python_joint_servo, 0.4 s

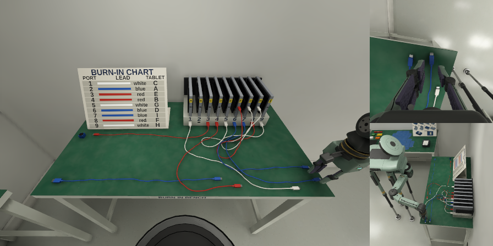R joints 106 97 -89 88 97 -91 63, 497 -496 847, 0 0 -100, -99 -15 0, 29. Torso joints 618. Base. Head 0 43. Camera 238 0 1352, 73 0 -69, 0 -100 0
arm.servo_j([1.843, 1.698, -1.558, 1.532, 1.699, -1.587, 1.107])
arm.gripper.move(0.029)
torso.move(0.618)
base.move(0.000, 0.000, 0.000)
head.move(0.002, 0.759)

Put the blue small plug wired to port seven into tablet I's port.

arm.servo_j([1.845, 1.674, -1.573, 1.534, 1.675, -1.571, 1.114])
arm.gripper.move(0.019)
